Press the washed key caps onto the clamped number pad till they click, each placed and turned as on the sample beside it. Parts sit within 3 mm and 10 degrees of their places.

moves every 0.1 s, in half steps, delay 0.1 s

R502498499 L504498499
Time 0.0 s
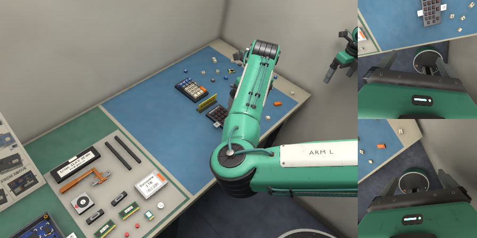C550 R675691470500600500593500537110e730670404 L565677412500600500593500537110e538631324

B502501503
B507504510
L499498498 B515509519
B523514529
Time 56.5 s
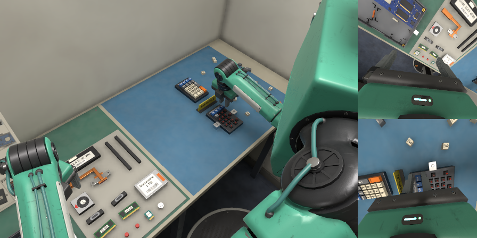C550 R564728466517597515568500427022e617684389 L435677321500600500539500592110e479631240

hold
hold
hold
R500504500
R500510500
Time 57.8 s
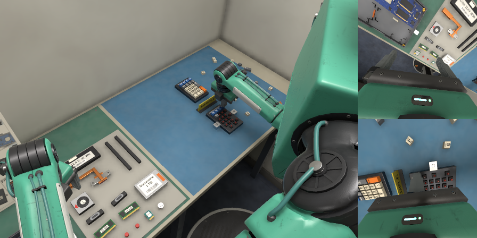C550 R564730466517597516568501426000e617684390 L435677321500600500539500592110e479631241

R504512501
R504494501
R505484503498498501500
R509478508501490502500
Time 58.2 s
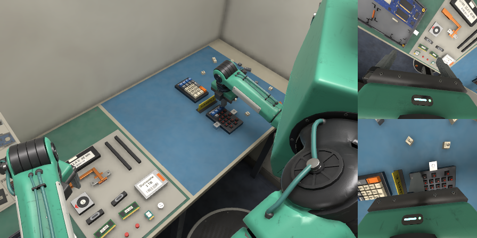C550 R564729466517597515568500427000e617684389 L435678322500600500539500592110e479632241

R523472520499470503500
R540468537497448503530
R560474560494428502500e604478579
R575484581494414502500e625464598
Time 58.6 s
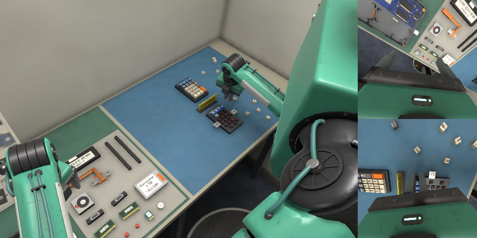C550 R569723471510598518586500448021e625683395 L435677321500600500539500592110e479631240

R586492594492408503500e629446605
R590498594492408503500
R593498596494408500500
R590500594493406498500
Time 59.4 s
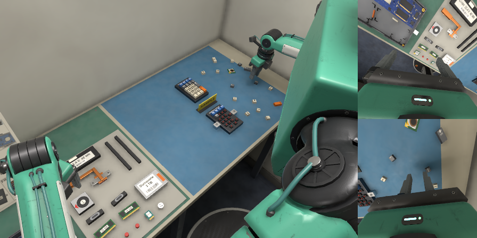C550 R603723510492599507569500573030e669654437 L435677322500600500539500592110e479631240

R527530525499460498500
R513520508501482497500
R504508501502494499500
R501500497500498500500
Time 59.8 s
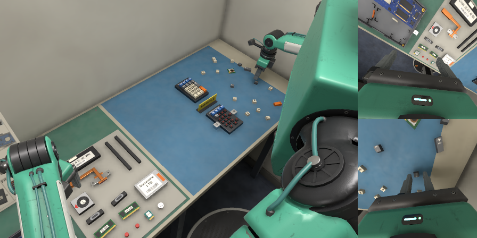C550 R608729515493600504548500588030e670648444 L435677322500600500539500592110e479631240

hold
hold
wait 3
R501500496
hold
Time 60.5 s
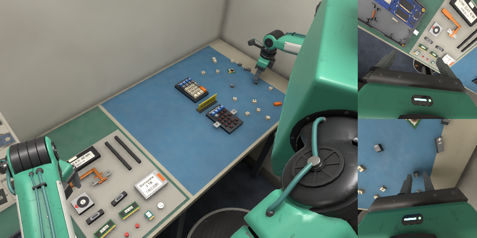C550 R608729515492600504548500588030e670648445 L435677322500600500539500592110e479631240

R501498497
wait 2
R499508498500498500500
R497520499500496500500
R496524499500496500500
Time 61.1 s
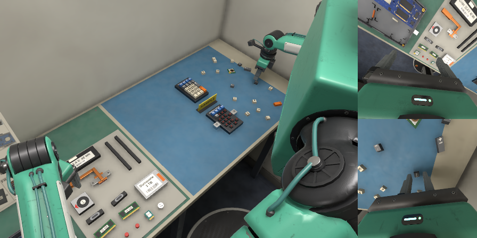C550 R608730515492600504547500588030e670648445 L435677322500600500539500592110e479631240

R497524499500496500500
R499518498
R501510497
hold
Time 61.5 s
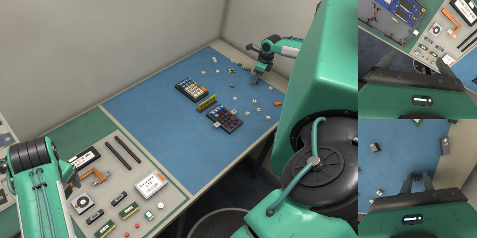C550 R607735515492600504545500589030e668650445 L435677322500600500539500592110e479631240

hold
R501498497500500500470
hold
hold
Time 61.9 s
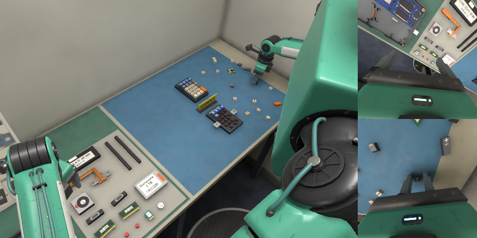C550 R607735515492600504545500589027e668650445 L435677322500600500539500592110e479631240

hold
R500498500
hold
hold
hold
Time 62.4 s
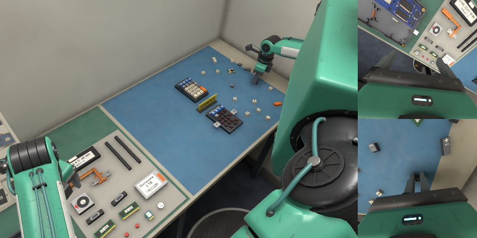C550 R607735515493600503545500589014e668650445 L435677322500600500539500592110e479631240

R502484499
R501468497
R492448490501502502500
R482438477501506502500
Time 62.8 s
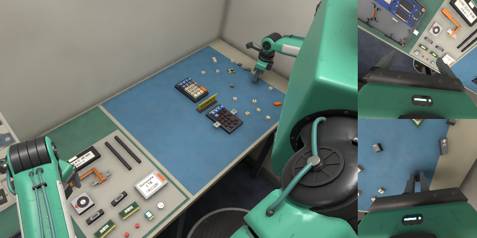C550 R607731514493600504545500589014e669649445 L435677322500600500539500592110e479631240

R464444455500508500500
R447458435500512500500e499516477
R426478417500514500500
R413492402500516500500
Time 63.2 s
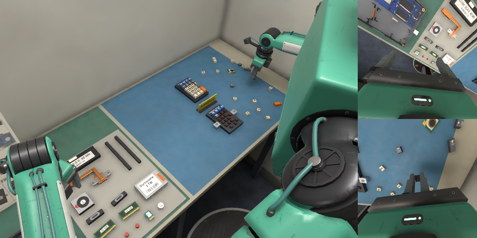C550 R598721504493600505551500586014e671648442 L435677322500600500539500592110e479631240

R408498394500516500500
R408498394498516501500
R408498394498516501500
R408500394498514501500
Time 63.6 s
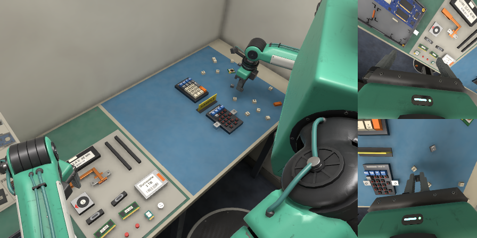C550 R578721482494600506562499579014e665658435 L435677321500600500539500592110e479631240

R412502399501514502500
R421506408501514502500
R438518426498514501500
R455526445498510501500
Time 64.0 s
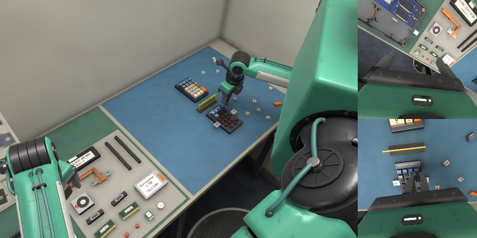C550 R561722461494600507570499572014e653669428 L435677321500600500539500592110e479631240

R475524468500506500500
R491518486
hold
R502502499
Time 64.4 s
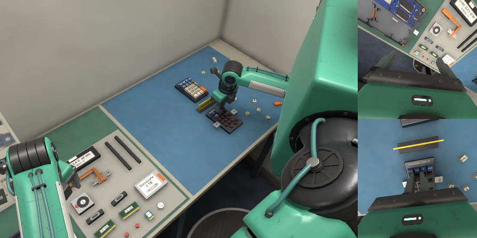C550 R556727455495600507573499569014e647674423 L435677321500600500539500592110e479631240

hold
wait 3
R504500501
R505500503
hold
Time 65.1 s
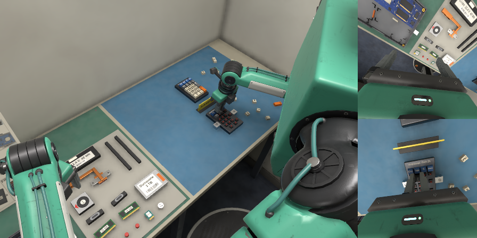C550 R556727455494600507573499569014e647674423 L435677321500600500539500592110e479631240

hold
hold
R502502499
R502504499500502500500
R501508497
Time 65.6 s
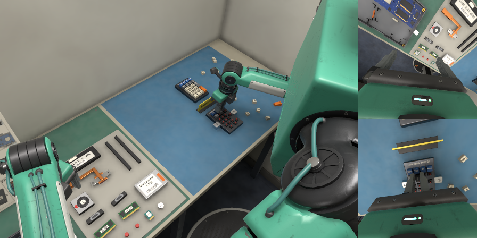C550 R556727456494600507573499569014e647674423 L435677321500600500539500592110e479631240

R500510500
R500510500
R502508499501500502510
R502504499501500502508
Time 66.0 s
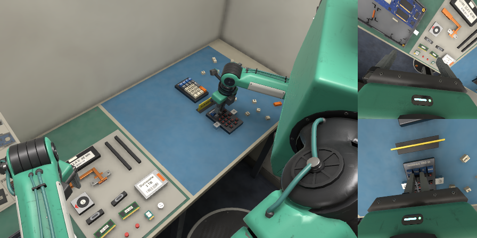C550 R556729456495600507573499568014e647674422 L435677321500600500539500592110e479631240

hold
hold
hold
hold
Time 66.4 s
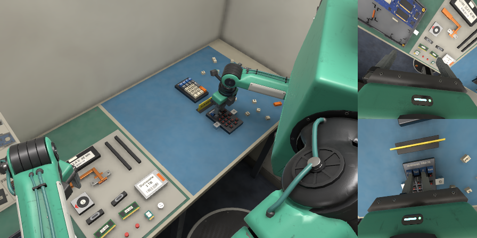C550 R556730456494600507573500568022e647674422 L435677321500600500539500592110e479631240

hold
R502494499
R502488499500500500478
hold
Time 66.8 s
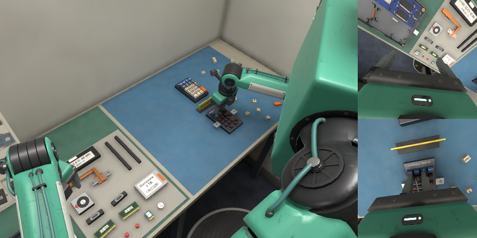C550 R556729456494600507573500568021e647674422 L435677321500600500539500592110e479631240

hold
hold
hold
R503504501
R502510499
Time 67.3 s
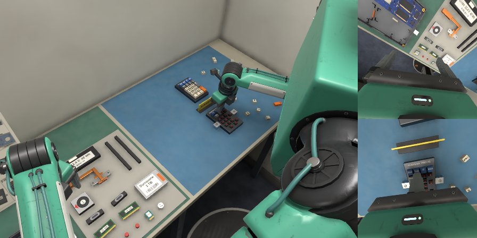C550 R556728456494600507573500568000e647674422 L435677321500600500539500592110e479631240

R502516499
R502518499
R504524499
R502532499
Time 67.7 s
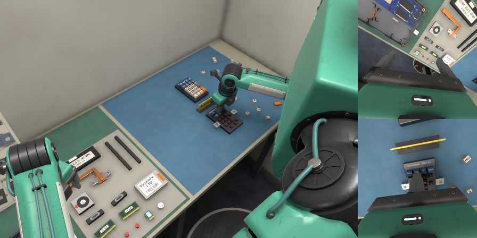C550 R556730456494600507573499568000e647674422 L435677321500600500539500592110e479631240

hold
hold
hold
R504532499498500501500
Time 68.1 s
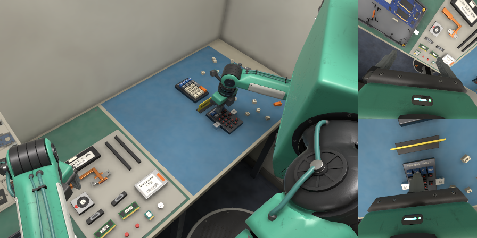C550 R556730456494600507573499568000e646674422 L435677321500600500539500592110e479631241

hold
R504530499
R502512499
R502494499
R502482499
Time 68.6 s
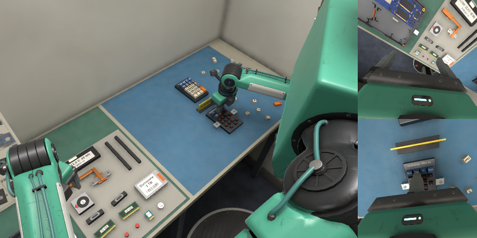C550 R556730456494600507573499568000e646674422 L435678321500600500539500592110e479631241

R504470501
R509460510
R512454523500502500530
R521460550
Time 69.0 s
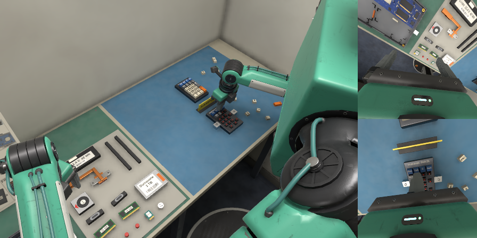C550 R556724456494600507573500568000e647674423 L435677321500600500539500592110e479631240

R531472574
R541486598500502500500
R548496613
R550500620500502500500
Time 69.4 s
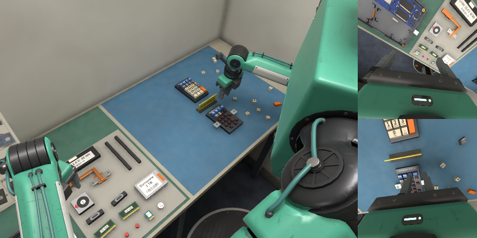C550 R562718471494600507574500567030e650670431 L435677321500600500539500592110e479631240

R550500620500502500500e504480545
R551498622
R551498622502504499500
R550498620
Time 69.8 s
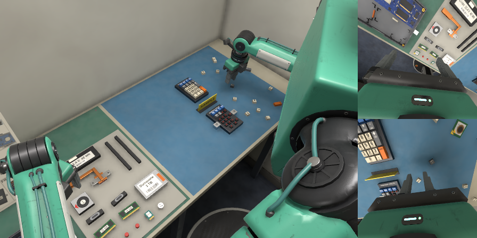C550 R572718497494600506575500566030e652665441 L435677321500600500539500592110e479631240

R552500618
R550500620502502499500
R550500620
R548504613500502500500
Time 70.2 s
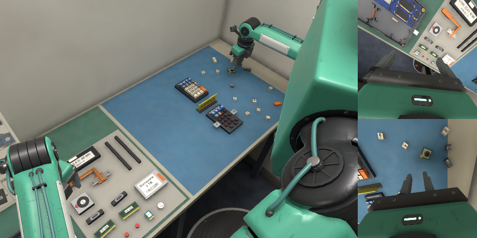C550 R582718523494600506576500565030e650659452 L435677322500600500539500592110e479631240

R545512603500502500500
R535532581502502499500
R526546559
R514544531
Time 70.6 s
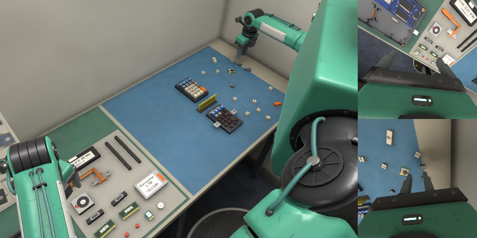C550 R591722545494600506577501564030e644655464 L435677322500600500539500592110e479631240

R506530511
R502516499
hold
hold
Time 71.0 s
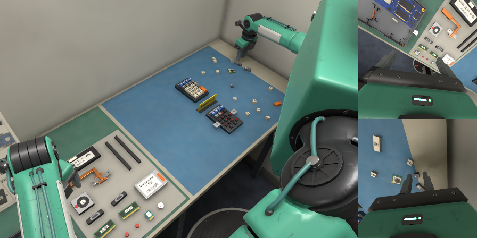C550 R593729550494600506577500564030e639655466 L435677322500600500539500592110e479631240

hold
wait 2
R501498496
hold
R501496496
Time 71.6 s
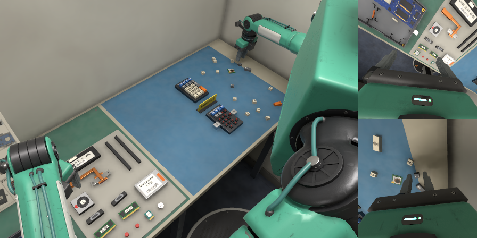C550 R593729550494600507577500564030e639655466 L435677322500600500539500592110e479631240

hold
hold
R499508498500498500500
R499520498500496500500
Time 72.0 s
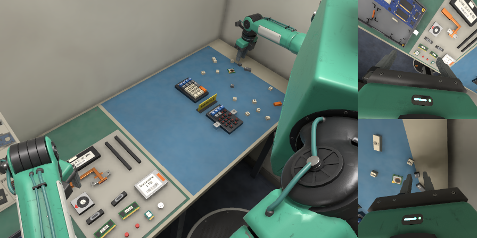C550 R593729550494600507577500564030e639655465 L435677322500600500539500592110e479631240

R499524498500496500500
R499522498500496500500
R499516498
R501508497
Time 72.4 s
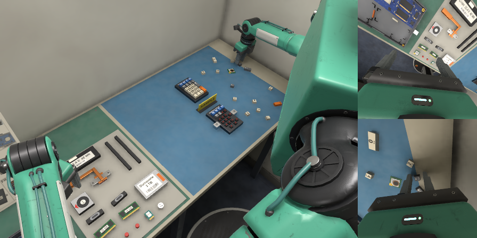C550 R593735550494600506575500566030e637656466 L435677322500600500539500592110e479631240

R501502497
hold
hold
R500496500503500501470
hold
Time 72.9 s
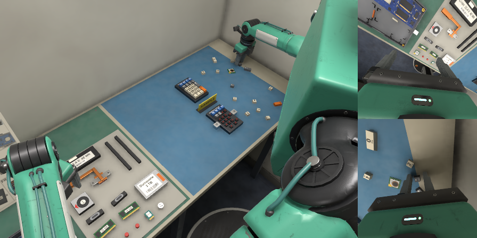C550 R593736550494600506575500566030e636657466 L435677322500600500539500592110e479631240

R501498497500500500500
hold
hold
hold
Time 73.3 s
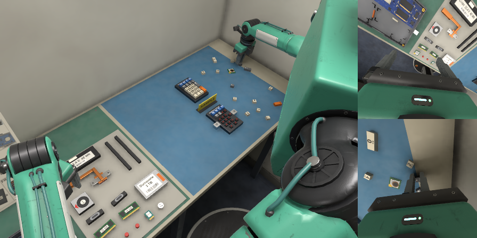C550 R592735550494600507575500566015e636657466 L435677322500600500539500592110e479631240

R501482497
R501462496
R498438488
R494424475500502500500
R486432452500512500500
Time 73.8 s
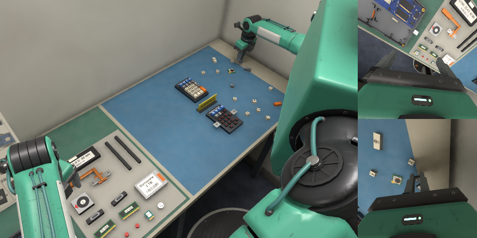C550 R592728549494600507575500566015e640655465 L435677322500600500539500592110e479631240

R478450427498524501500
R471474404498538501500
R464490390500550500500
R460500380500556500500
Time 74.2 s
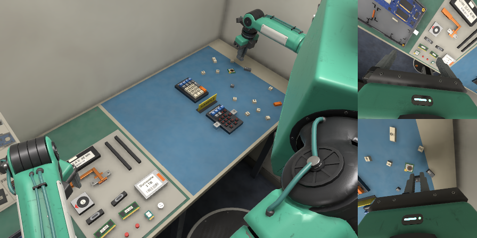C550 R588717535496600508585500553015e647658457 L435677322500600500539500592110e479631240

R460498380498558501500
R460498380498558501500e475558411
R460500380500558500500
R461500382500556500500
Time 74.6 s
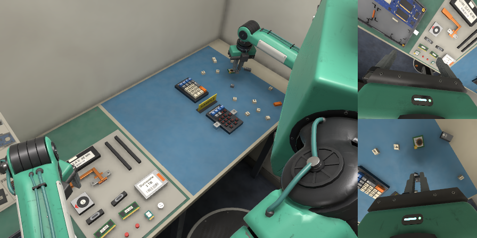C550 R580717510499600509599500513015e646669439 L435677322500600500539500592110e479631240

R461498382498556501500
R463498382498558501500
R464500384500558500500
R465504389500556500500
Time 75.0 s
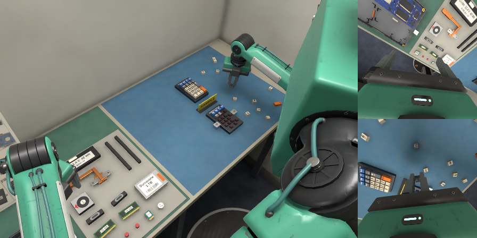C550 R572717485503600508596500471015e637679418 L435677321500600500539500592110e479631240

R466512397500554500500
R473528418500550500500
R482540441500540500500e467502433
R491538465500524500500
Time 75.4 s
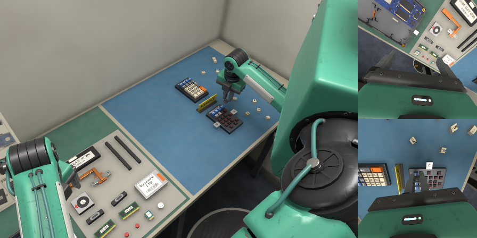C550 R565721463506600507577500436015e627683396 L435677321500600500539500592110e479631240

R498528486500510500500
R501514497
hold
R503500501
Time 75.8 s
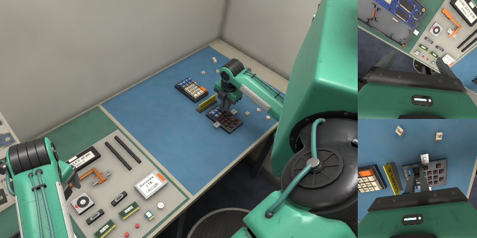C550 R563727459507600507569500427015e625683390 L435677321500600500539500592110e479631240

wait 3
R503500503
R504500505
hold
hold
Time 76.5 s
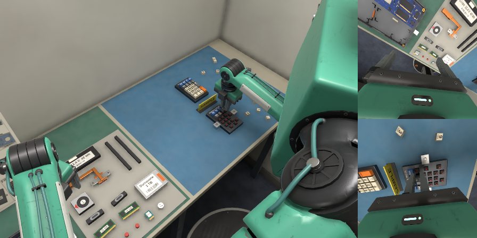C550 R563727459507600506569500427015e625683390 L435677321500600500539500592110e479631240

hold
R502502499500502500500
R502506499
R502508499
R502510499
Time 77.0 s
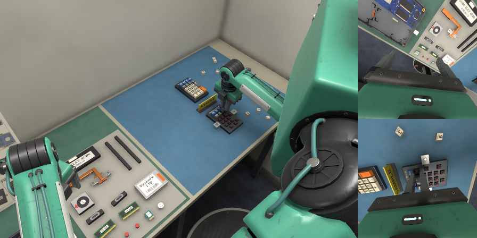C550 R563728459507600506568500427015e625683390 L435677321500600500539500592110e479631240

R502510499
R502508499499500503510
R502504499499500503508
R503502501500500500500
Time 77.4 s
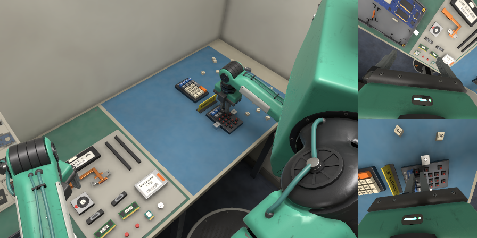C550 R563730459506600506568500427020e625683389 L435677321500600500539500592110e479631240

hold
hold
hold
R503494501
R503488501500500500478
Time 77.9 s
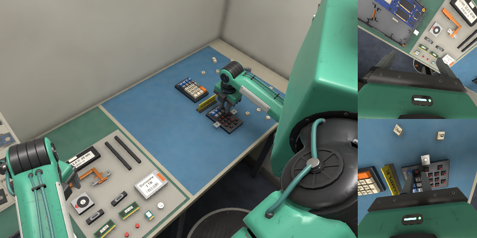C550 R563730459507600506568500427022e625683390 L435677321500600500539500592110e479631240

hold
hold
R502498499
hold
